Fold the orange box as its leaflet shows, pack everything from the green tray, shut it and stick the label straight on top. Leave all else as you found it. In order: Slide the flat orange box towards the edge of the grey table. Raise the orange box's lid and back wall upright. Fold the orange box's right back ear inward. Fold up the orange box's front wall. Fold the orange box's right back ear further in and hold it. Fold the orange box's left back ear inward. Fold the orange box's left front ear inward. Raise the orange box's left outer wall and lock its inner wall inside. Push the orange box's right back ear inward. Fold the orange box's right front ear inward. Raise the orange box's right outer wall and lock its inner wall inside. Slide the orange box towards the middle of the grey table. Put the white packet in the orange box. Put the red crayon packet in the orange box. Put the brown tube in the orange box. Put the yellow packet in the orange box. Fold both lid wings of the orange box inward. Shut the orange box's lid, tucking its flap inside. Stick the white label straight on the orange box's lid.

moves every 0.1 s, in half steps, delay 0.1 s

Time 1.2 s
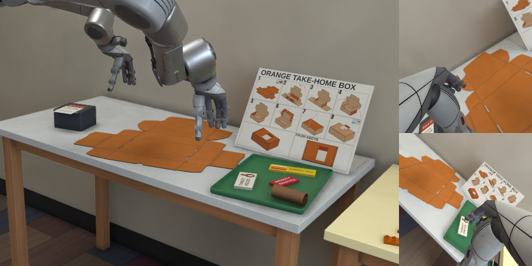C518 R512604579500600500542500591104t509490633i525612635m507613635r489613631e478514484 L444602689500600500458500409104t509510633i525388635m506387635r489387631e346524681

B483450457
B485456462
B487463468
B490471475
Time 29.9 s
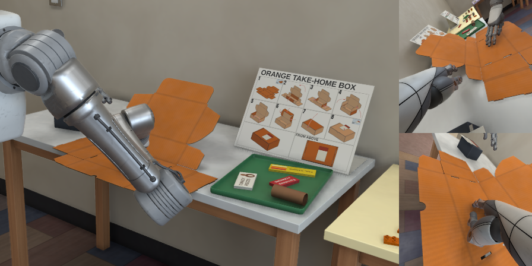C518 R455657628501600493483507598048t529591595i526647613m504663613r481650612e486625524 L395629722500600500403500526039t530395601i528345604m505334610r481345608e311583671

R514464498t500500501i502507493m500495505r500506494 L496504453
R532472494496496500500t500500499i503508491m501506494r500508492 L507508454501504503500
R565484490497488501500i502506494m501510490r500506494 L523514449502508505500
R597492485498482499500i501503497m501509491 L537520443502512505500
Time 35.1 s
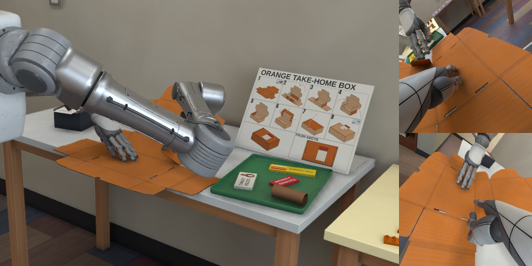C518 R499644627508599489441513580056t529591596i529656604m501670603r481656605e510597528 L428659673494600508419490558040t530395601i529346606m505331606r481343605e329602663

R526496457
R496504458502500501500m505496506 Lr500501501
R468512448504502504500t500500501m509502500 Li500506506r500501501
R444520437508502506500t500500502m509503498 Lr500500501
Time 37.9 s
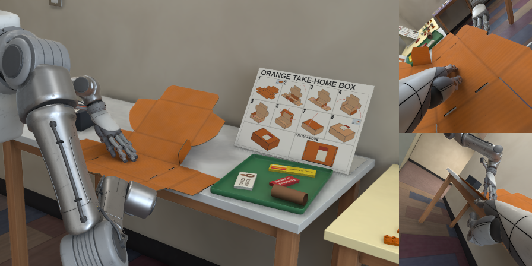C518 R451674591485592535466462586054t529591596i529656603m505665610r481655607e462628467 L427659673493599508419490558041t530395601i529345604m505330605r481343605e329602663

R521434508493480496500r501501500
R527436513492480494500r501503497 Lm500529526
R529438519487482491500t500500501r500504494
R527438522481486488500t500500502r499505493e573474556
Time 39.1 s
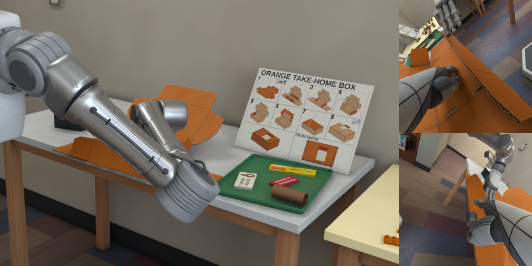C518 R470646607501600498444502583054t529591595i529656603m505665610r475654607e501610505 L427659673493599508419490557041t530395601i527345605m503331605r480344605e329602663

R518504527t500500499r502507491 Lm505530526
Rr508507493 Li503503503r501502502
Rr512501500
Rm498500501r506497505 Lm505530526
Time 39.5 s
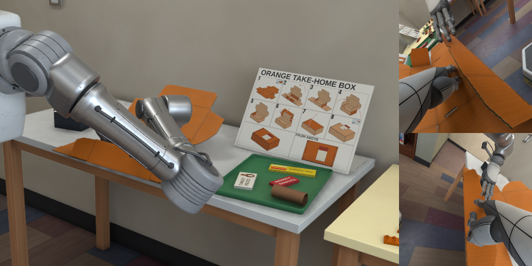C518 R472647610503600496445505583054t529591595i529656603m506666609r480663597e502610509 L427659673493599508419490557041t530395601i528345605m503331605r481344605e328602663

R499502502t500500501m496499503r502491511 Lr501502503
R499502502t498494510i500496505m495491510r502476523
R496474496t489451536i497456530m499445524r507448532 Li503502503r500502503
R491434487t486434537i496447531m498442522r509449526 Lm505530526r500501501
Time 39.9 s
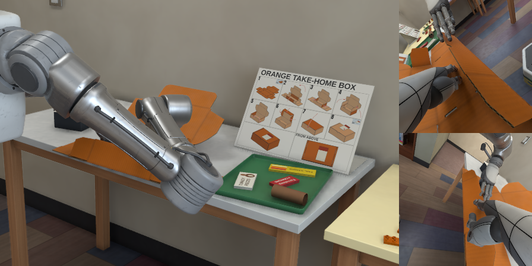C518 R472644611502600498445503583054t525577611i528643617m512651625r480642618e502609509 L427659674493599508418490557041t530395601i529345605m504331605r482344606e328602663

R498424490496498500500i497455519m495450511r508460514e525468517 Lr500501501
R507432508498494499500t495473506i499477504r502484502 Li503503503m506530526
R524456532500486500500i500487500m499493499r500490500
R541474556502478501500i500490500m499493500r500491500
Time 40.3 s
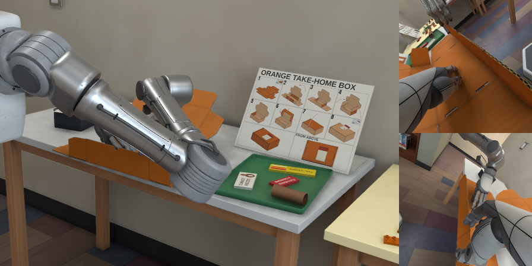C518 R472632610503600497442505581059t514524634i525597636m507602635r489602631e506604511 L427659674493599508418490557041t530395601i529345605m504331605r482344605e328603663

R553484573504472502500i500490500m500491500r500490500 Li503502502m506531526r499500501
R560488581504470500500i500490500m500490500r500490500
R563488585505468498500i500494500m500489500r500489500 Lr499501501
R561490584507468499500i500495500m500489500r500489500 Lm505530526r499500500
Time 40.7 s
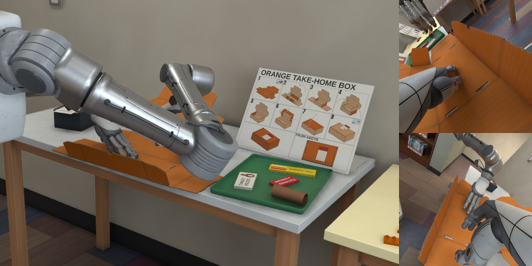C518 R486628628503600500425502566047t514523634i525583636m506588635r489587631e510596529 L427659674493599508418490557041t530395601i529345605m505331605r481343605e328603663

R555492579507470499500i500499500m500497500r500495500
R547500568504476500500t501512498i500492499m500499500r500496500 Li502502502r499500499
R528516547503484499500t500500499i500498500m500498500 Lr500501500
R509534527503492499500i500499500m500495500 Lm506530526r499500500
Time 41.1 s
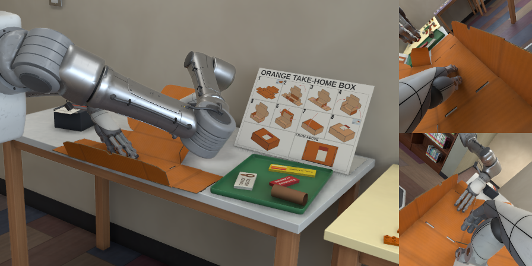C518 R495628641501600503415499552036t515529634i525577635m506584635r489580631e509591543 L427659674493599508418490557041t530395601i529345605m504331605r481343605e328603663

R490546515502498496500t499494501m500497500 Lr500501502
R482550513498500495500m500498500 Lr500501501
R474546516496500491500m500499500 Li501502502r501501501
R470540521496500489500
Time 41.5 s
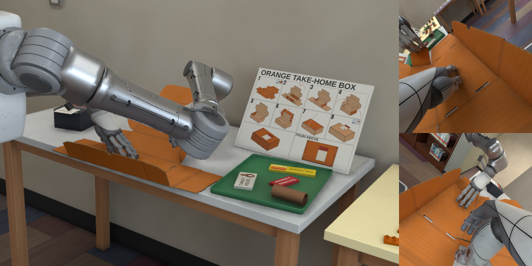C518 R492638645505600502413503550040t514523634i525578635m506579635r489579631e505595549 L427659674493599508418490557041t530395601i529345604m505331605r480343605e328603663

R474526516497500492500
hold
R497500501
hold
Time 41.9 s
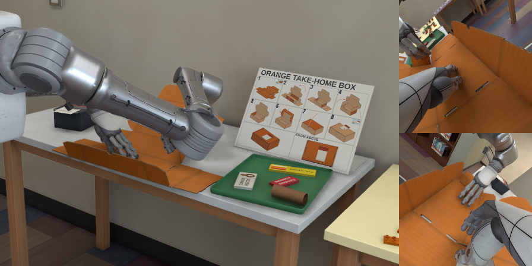C518 R489642647508600501414507550040t514523634i525578635m506579635r489579631e504596551 L427659674493599508418490557041t530395601i529345604m505331605r481343605e328603663

Li501502503
R499500506500498500500
R501500516500496500500 Lr501501501
R501498516500496500500 Li501502502
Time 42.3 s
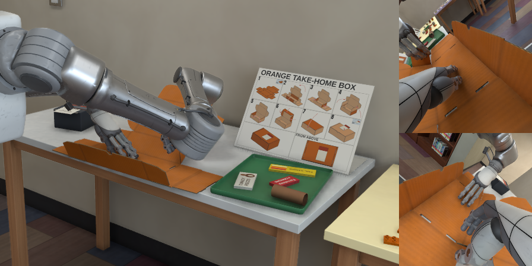C518 R489642649508600501413506549040t514523634i525578635m506579635r489579631e503596553 L427659674493599508418490557041t530395601i529345605m505331605r481343605e328603663

Lr501502501
R500500500
hold
Lr500500501
Lr500499500
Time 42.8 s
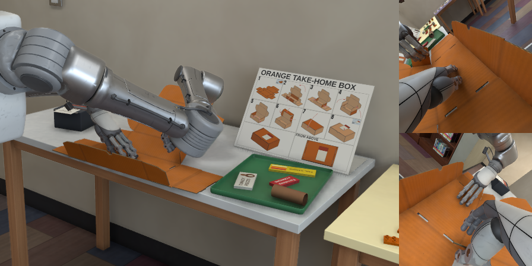C518 R489642650508600501412506548040t514523634i525578635m506579635r489579631e503595554 L427659674493599508418490557041t530395601i529345604m504331605r481344605e328603663

Rt502511500i500490500m500489500r500513500 Lr500501501
Rt504525497i501485497m500485496r500518501 Lr500502502
Rt505526496i500484496m500484494r500518500
Rt503518496i498485495m500485493r499518498 Lr500502502
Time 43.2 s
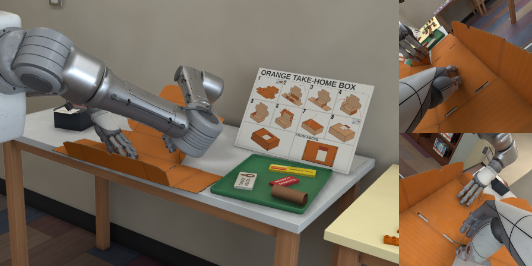C518 R490642650508600501412506548019t516534634i525569635m506569634r489591632e503595554 L427659674493599508418490557041t530395601i529345604m505331605r481344605e328603663

Rt502510497i498487496m499487495r499518497 Li500502502
Rt503515496i498487496m499488496r499513498 Lr500502502
Rt504522493r500508499 Lr500502503
Rt506529488m500490495r500506500 Lr500503503
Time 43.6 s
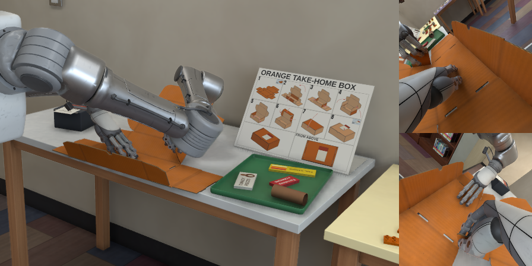C518 R490642650508600502412506548000t518544634i525558632m506558631r488614629e503595554 L427659674493599508418490557041t530395601i529345604m504331605r481344605e328603663

Rt507533484i498490495r500506500 Lr500502502
Rt507532485 Li501502503r500501502
Lr500501502
hold
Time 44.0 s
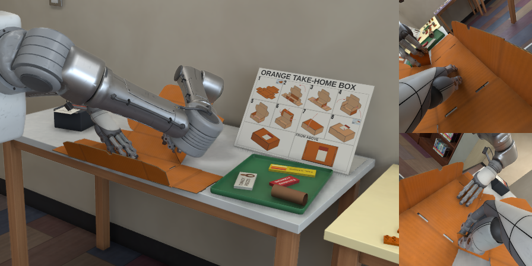C518 R490641650508600502412506548000t518547634i525561633m507560632r488621629e503595554 L427659674493599508418490557041t530395601i529345605m504331605r481344605e328603663

Li501502501r500501501
R496506498497502496500 Li501501501m507531526
R484514492494508490500 Li501502502
R473522487490514484500
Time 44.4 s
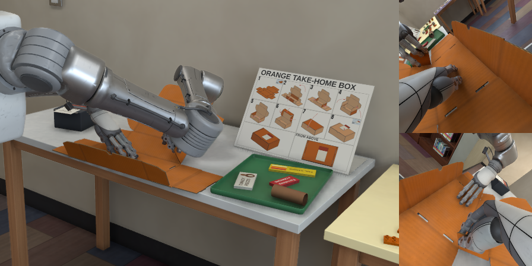C518 R489642650509600501413507548000t518548634i525561633m507560632r488621629e503595554 L427659674493599508418490557041t530395601i529345604m504331605r481344605e328603663

R472532479487512482500 Lm507530526
R478538476483506480500
R486540479479502483500
R491534487478500485500
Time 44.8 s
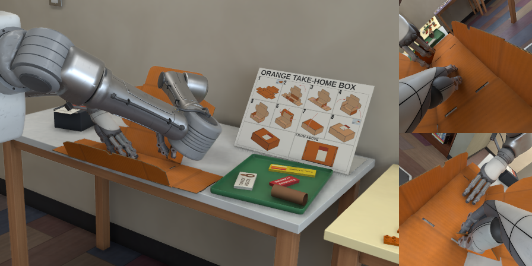C518 R484647645523597491419524553000t518547634i525561633m507560631r488621629e502597554 L427659673493599508418490556041t530395601i529345604m504331605r481344605e328603663

R497526492485500490500t501506496 L487526498i500503503
R501518494491500496500t502507495 L490516497
Rt501506495r500501499 L497492492m507531526
Rt503513493i499494497 L503470490
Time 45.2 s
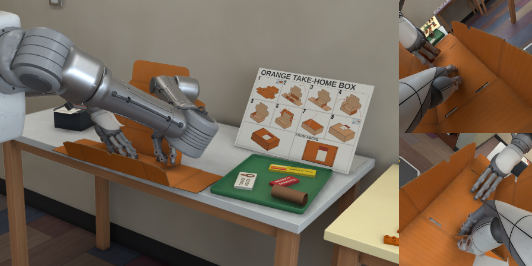C518 R484649644527595484420531551000t517541634i524555631m506557630r488622629e501597555 L427658673492599508418489556040t530395601i529346606m504332607r481344606e329602664

Rt504520490i499496498m499492496r499499501 L504460491i500499499m507529523r500500499
Rt504521491i499498499m499493497r499498502 L498462495506502514500i500498498m504525516r500499499
Rr499497503 L488470501504498509500i500498498m502515509
L474480512502494505500m500499500
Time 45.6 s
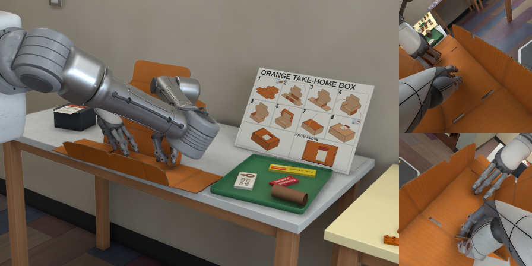C518 R484650644527595485419531551000t517541633i524555630m506556629r488622629e501597555 L428651672486598511420482557026t530395601i529347606m511361631r481344606e332598666

L454490522499488502500m495479487
L430498532498482499500m493476483
L409500540499476497500m495483486
R503514495492502494500 L396500547499474497500m498490490
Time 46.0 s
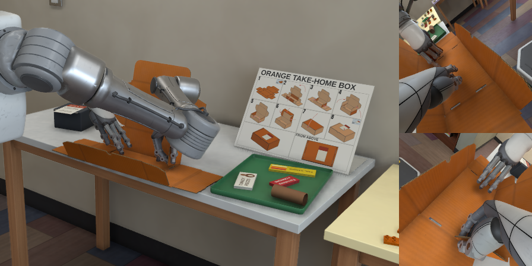C518 R484649644526595485419530551000t517541633i524555631m506556630r488621630e501597555 L419648676484598510415482550033t530395601i529346605m507346622r481343605e323597667

L393500549497472496500m499493493
L396502551497472496500
L409502553497474496500
L429504558499478497500
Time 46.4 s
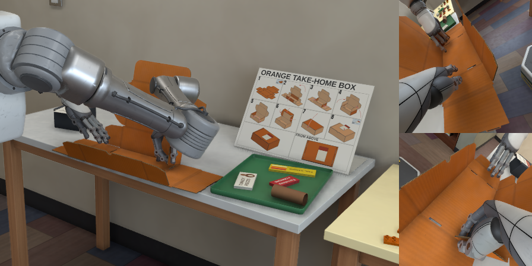C518 R484649644527595485420531551000t517541633i524555631m506557630r488621630e501597555 L397648686486599505407485533039t530395601i529346605m505334610r481343605e301595663

L452510570500480500500
L472512569500484500500
L489506544
L497500514502498501500
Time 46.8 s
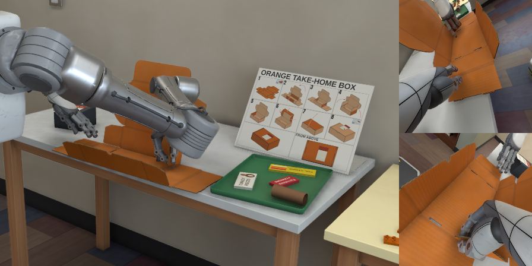C518 R484649644527595485419531551000t517541633i524555631m506557630r488621630e501597555 L385650700487599502403487518039t530395601i529346605m504334610r481343605e294592662

hold
hold
hold
L503500499
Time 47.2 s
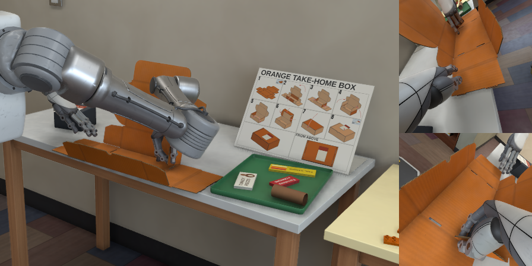C518 R484649644527595485419531551000t517541633i524555631m506557630r488621630e501597555 L385650701487599503403486518039t530395601i529346605m504334610r481343605e293592662

L504500497
L504500497
hold
hold
R504522491495502497500 L503498504
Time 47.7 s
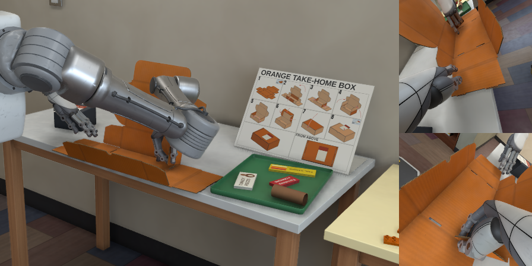C518 R484649644527595485420531551000t517541633i524555631m506557630r488621630e501597555 L385650701487599503403486518039t530395601i529346605m504334610r481343605e294592662

R505528489494502499500 L504498506
R508530488494502499500r500501499 L513498509
R508532488r500501498 L526500515
R507532490r501502497 L553502524
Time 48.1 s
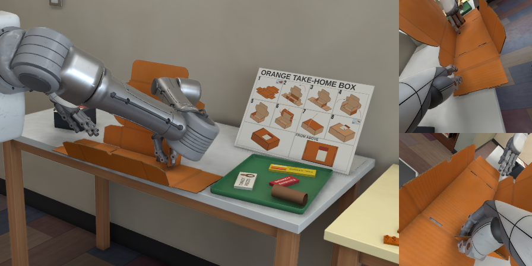C518 R484650643525596488419527552000t517541633i524555631m506557629r487622629e501598553 L387650703487599503403487518039t530395601i529346605m504334610r481343605e295592663

Rr501500498 L573500532
Rr502499501 L578500532
Rr503495504 L567500527
Rr504493505 L545498513
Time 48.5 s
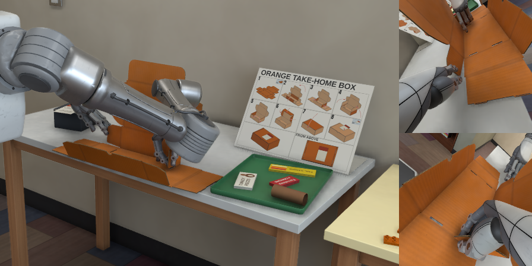C518 R484651643524596488419527552000t517541633i524555631m506557629r487622626e501599553 L400650709486599502403486518039t530395601i530346605m504334610r481343605e310593667

L520498501i499498498
R504526491 L492498480m502500499
L472496462i499497496m503499499
L464494442500500500500i499497497e437500487
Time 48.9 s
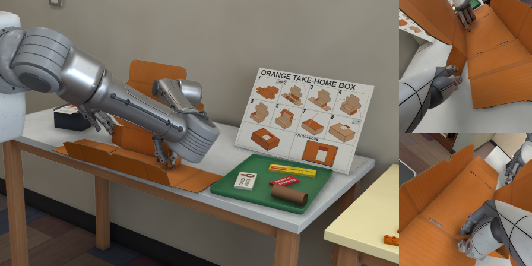C518 R484651644524596489419526553000t517542633i524556631m506557630r488620629e501599552 L402650708486599503403486518038t530395601i529346606m502336612r481343605e314593667

Rr499502500 L465494431i499497497m505498498
Rr499502501 L472494426m504499498
Rr499501502 L481494426i500501500m503499498
Rr499499502 L501496427498498499500i500501501
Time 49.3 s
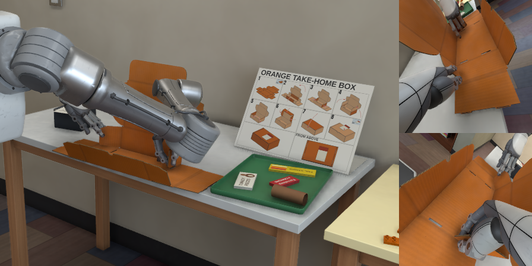C518 R484651643524596489419526553000t517542633i524556631m506557630r488621629e501599552 L396649693487599503402486517040t530395601i529344603m505334609r481343605e299594663

Rr499500502 L520498429498496499500i500501501
R502528492485500495500r498500501 L537500431497494501500i500501501m502500500
L547500436499494502500m505499500
L561504450499492502500i496503503m507497497
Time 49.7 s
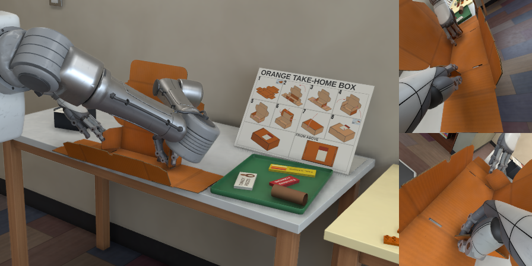C518 R484651643523597489419525552000t517542633i524556631m506557630r488620630e501599552 L400648680487599502402487513039t530395601i533343602m499337612r481343605e298597661

L570504463499492502500i495502503m507497497
L569506478500492500500i499500501m504498497
L559506489500492500500
L543506499500494500500m499499499r500499498
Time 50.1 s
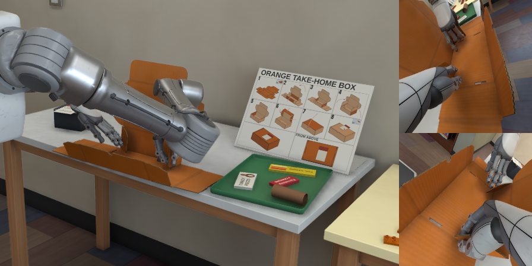C518 R484651643523597489419525552000t517542633i524556631m506557630r488620630e501599552 L415649674486599501401486506040t530395601i529345605m509334609r481344607e312604661

L524504501m497501501r500499498
L493500501i500500499m497501502r499499498
R500528491 L464494500500504500500m498501501
L439492510500508500500i500500499r498500500
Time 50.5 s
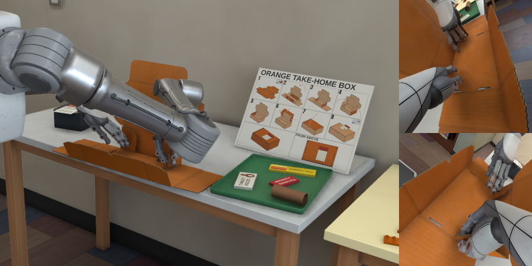C518 R484651643523597489418525552000t517542633i524556631m506557630r487621630e501599552 L414649674486599501401486506039t530395601i529345605m505334610r482344605e311604661

L427494522500512500500r498499500
L418496531500512500500r499500500
L413500531498514499500r501500500
L403504523498514499500
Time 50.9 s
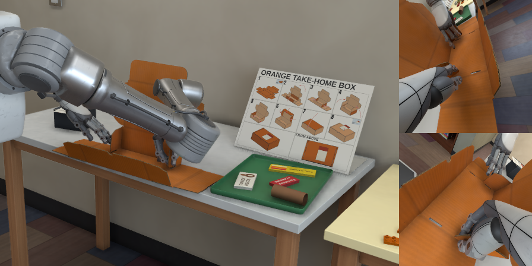C518 R484651643523597489419525552000t517542633i524556631m506557630r487621630e501599552 L400648678487599502402487513039t530395601i529345604m505334610r480344605e300599661

L395506513499512497500r501500500
L392508507499512497500
L397508505499510497500
L434504503498506499500
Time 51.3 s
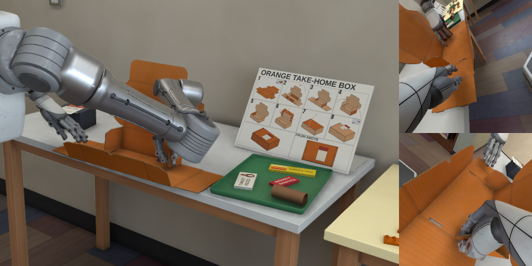C518 R484651643523597489419525552000t517542633i524556631m506557630r487620630e501599552 L376650681490599503403490523039t530395601i529345604m505334610r481344605e277589655

hold
hold
hold
hold
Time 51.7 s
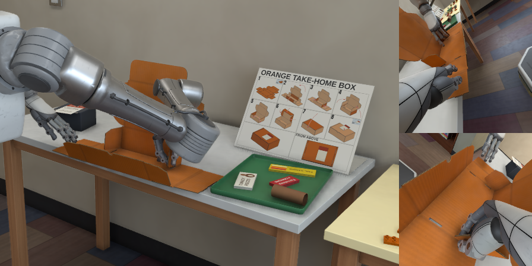C518 R484651643523597489419525552000t517542633i524556631m506557630r487620630e501599552 L373650681490600503403490524039t530395601i529345604m505334610r481344605e275588654

hold
L500500500
L499500502
hold
L502500501
hold
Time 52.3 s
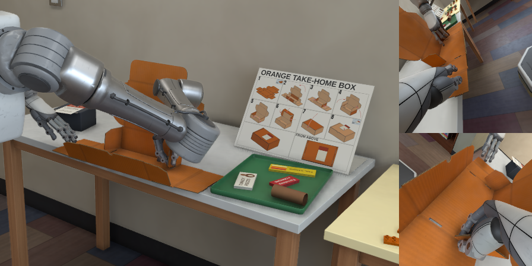C518 R484651643523597489419525552000t517542633i524556631m506557630r487620630e501599552 L373650681490599503403490524039t530395601i529345604m505334610r481344605e275587654

hold
L477506462500498496500
L453512423498494490500
L441516404496492489500
L447514409496492489500
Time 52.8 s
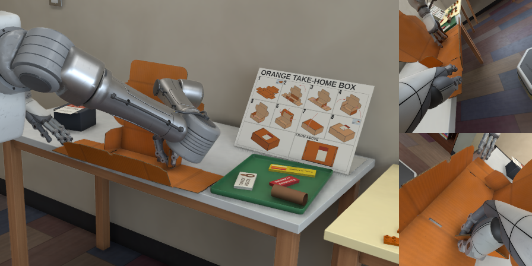C518 R484651643523597489419525552000t517542633i524556631m506557630r487620630e501599552 L367652671495600502402494521039t530395601i529345604m505334610r481344605e263585645

L464512424497494492500
L484510438498496495500e468508457
L514508449499498497500
L539504457
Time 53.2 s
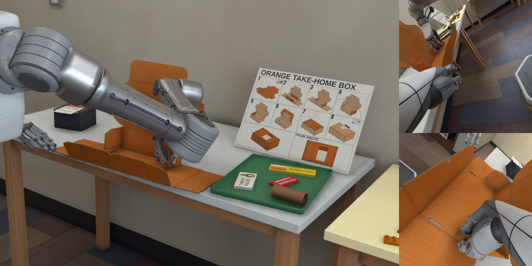C518 R484651643523597489419525552000t517542633i524556631m506557630r487620630e501599552 L360654657500600501402500518039t530395601i529345604m505334610r481344605e256584637

L549502469
L546498478499500502500
L536492500500502504500
L527486522502504510500
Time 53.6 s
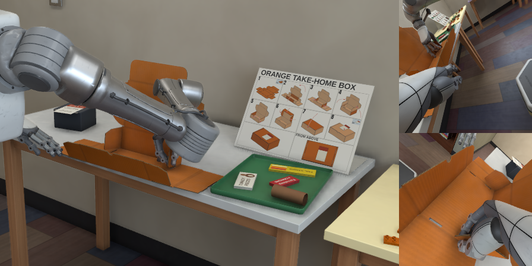C518 R484651643523597489419525552000t517542633i524556631m506557630r487620630e501598552 L369654651500600500401500517039t530395601i529345604m505334610r481344605e261594637

L526480546503508513500
L531476558504508515500
L540478558502506514500r499500500
L548482551502504510500
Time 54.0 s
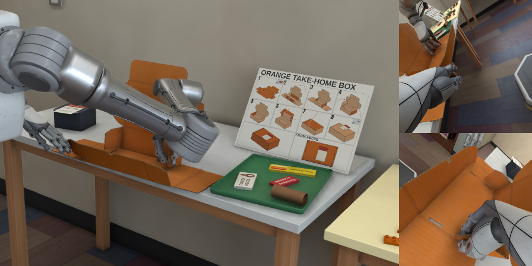C518 R484651643523597489419525552000t517542633i524556631m506557630r487620630e501598552 L374651659491600502403491522039t530395601i529345604m505334610r482344605e270593646

L556488539
L564490528r498499499
L568490507r498499499
L566490488m499499499
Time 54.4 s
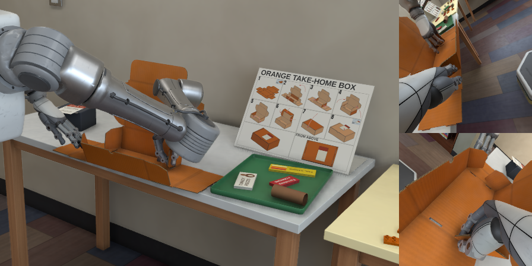C518 R484651643523597489419525552000t517542633i524556631m506557630r487620630e501599552 L385648667487599503404486524039t530395601i529345604m506335611r481344605e283595655

L554492471r501500500
L537496467i500501501m499498498
L516498477i501500500
L496498494
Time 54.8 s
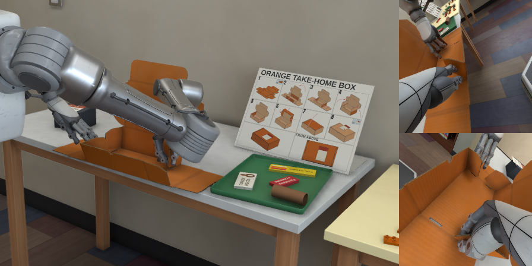C518 R484651643523597489419525552000t517542633i524556631m506557630r487621630e501598552 L396647663487599503404486523039t530395601i528347606m505334610r481343605e293599658

L471498513
L454500522498496499500
L452504507496484496500i501499500
L457510479491468491500i501498498
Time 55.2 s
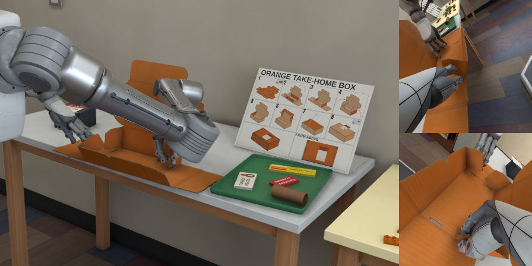C518 R484651643523597489419525552000t517542633i524556631m506557630r487621630e501598552 L391646664487599503403487522039t530395601i529347606m504334610r481343605e288597656

L461516454485454486500i500499499e428538429
L461520440482444482500e425554404
L460522436483440480500e428562384
L463522435483440480500e437566366
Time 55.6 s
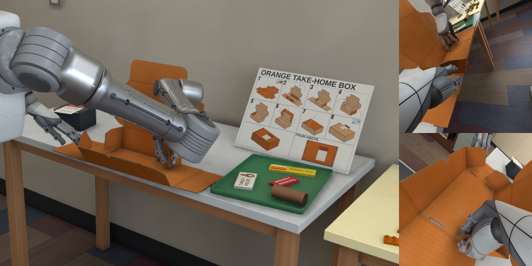C518 R484651643523597489419525552000t517542633i524556631m506557630r487621630e501599552 L383649656498600491400497493039t530395601i529345605m504334610r481343605e273603643

L472526435486442479500
L485530437487442478500
L506536443492440476500
L526542448495440473500
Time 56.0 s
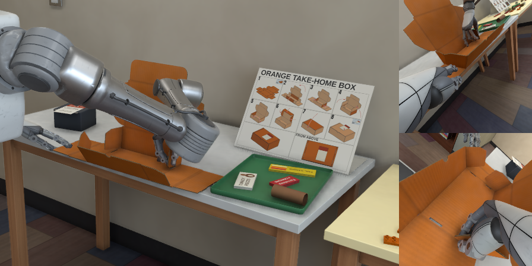C518 R484651643523597489419525552000t517542633i524556631m506557630r487621630e501599552 L378654643519597483413509452039t530395601i529345605m504334610r481343605e263618612

L539546453499442470500
L542550456501444471500
L542554469504448475500
L538558490506454474500e618512335
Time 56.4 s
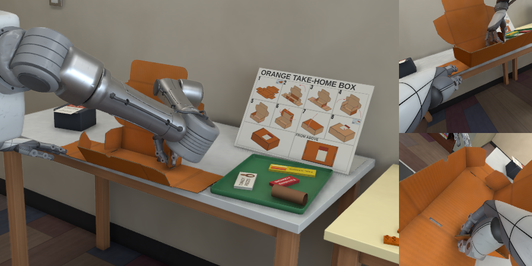C518 R484651643523597489419525552000t517542633i524556631m506557630r487621630e501599553 L385662634544590494443523421039t530395601i529345605m504334610r481343605e278635566

L539572517511456474500e630504373
L537580534512460475500e645502402
L526556524509474482500e607500442
L513524509
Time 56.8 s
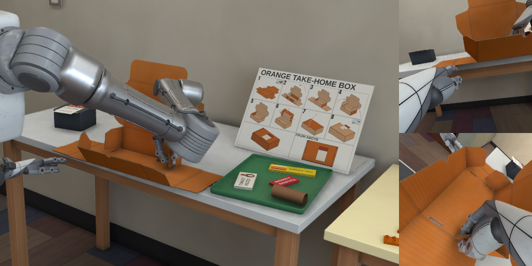C518 R484651643523597489419525552000t517542633i524556631m506557630r487621630e501599553 L393677638559579518479537409039t530395601i529345605m504334610r481343605e309637536

hold
hold
hold
hold
